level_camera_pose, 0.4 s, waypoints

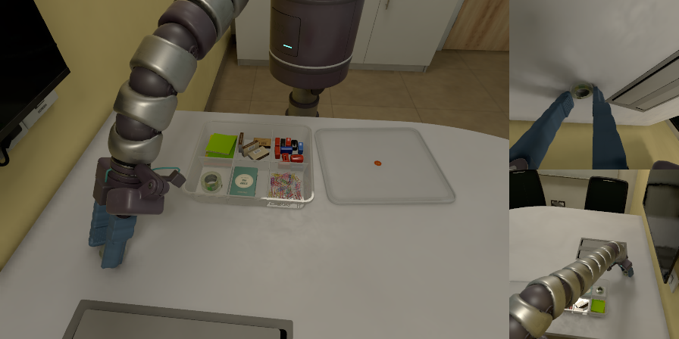R -279 529 261, -33 84 -43, 68 -10 -73, 47. Camera 550, -1 73 68, 100 1 0
R430632315467584457568490427047

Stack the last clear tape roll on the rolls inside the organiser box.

R430629315467584456568489428041
